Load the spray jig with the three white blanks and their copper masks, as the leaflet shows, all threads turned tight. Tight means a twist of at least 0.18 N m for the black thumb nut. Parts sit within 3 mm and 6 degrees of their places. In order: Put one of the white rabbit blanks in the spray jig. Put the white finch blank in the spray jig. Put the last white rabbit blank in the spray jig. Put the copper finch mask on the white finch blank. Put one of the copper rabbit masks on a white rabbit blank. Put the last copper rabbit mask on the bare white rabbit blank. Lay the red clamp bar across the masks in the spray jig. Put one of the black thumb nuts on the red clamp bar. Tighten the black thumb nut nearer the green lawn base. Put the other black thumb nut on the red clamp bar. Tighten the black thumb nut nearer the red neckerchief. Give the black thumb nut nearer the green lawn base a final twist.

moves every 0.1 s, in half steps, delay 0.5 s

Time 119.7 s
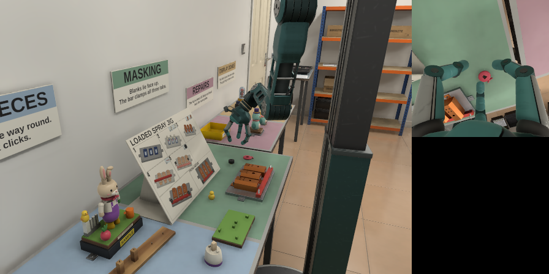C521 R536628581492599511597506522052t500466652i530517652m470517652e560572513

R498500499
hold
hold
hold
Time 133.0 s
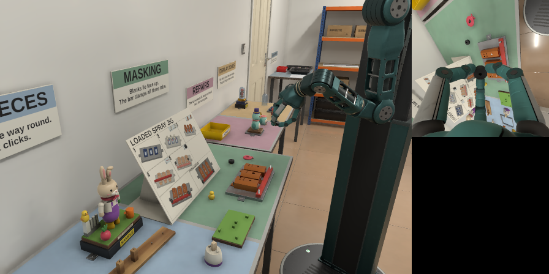C521 R566593528464590524529535411021t500481652i516509652m483510652e649574512

R467570417488424476500
R469568413490422481500
R469566413490422485500
R472562420490428488500
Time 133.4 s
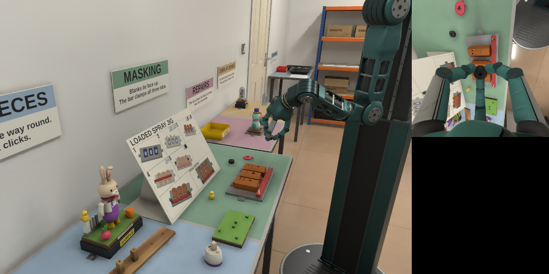C521 R558606517483597518559525423021t500481652i516509652m483510652e637575509

R475554431493438492500
R481542447495454497500
R487528464496468500500
R494514481496484500500
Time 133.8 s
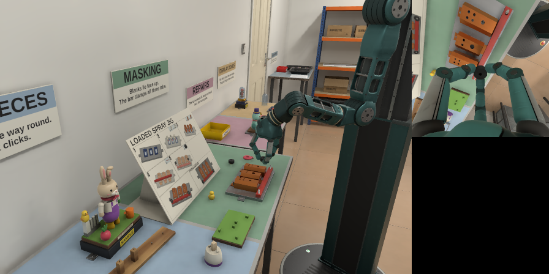C521 R551621499495600506593507465021t500481652i516509652m483510652e632574507

hold
hold
R502500501
hold
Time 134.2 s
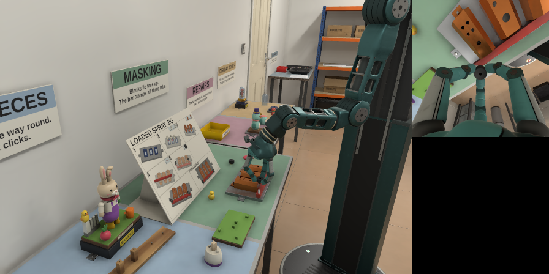C521 R546632486500600502600500504021t500481652i516509652m483510652e626573505

hold
R500500500
R500504500
R499508502
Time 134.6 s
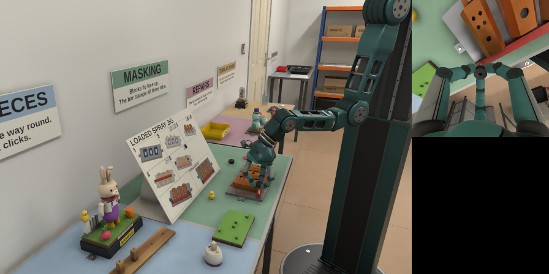C521 R545633484500600500600500509021t500481652i516509652m483510652e626573505

R499510502
R500510500
R500512500
R500512500
R500510500502498501500
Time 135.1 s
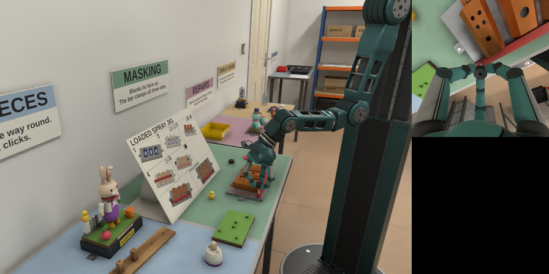C521 R545634484500600500600500509021t500481652i516509652m483510652e626573505

R500510500
R500512500500500500500
R500510500
hold
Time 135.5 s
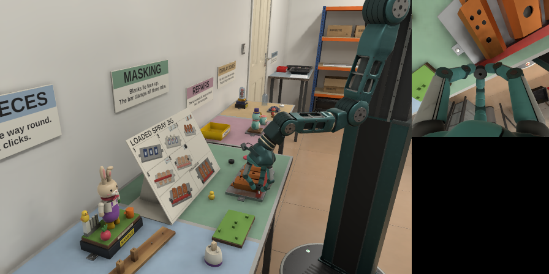C521 R545637484500600500600500509021t500481652i516509652m483510652e626573505

R500500500
hold
hold
hold
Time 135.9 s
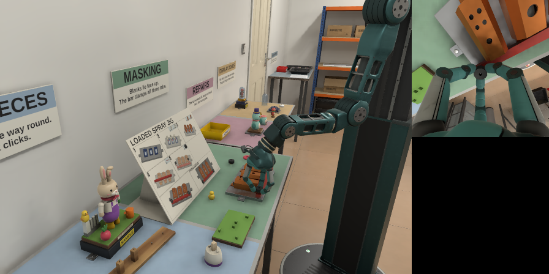C521 R546639484500600500600500509021t500481652i516510652m483510652e626573505

hold
hold
R498502499504536500500
R498502499506572501500
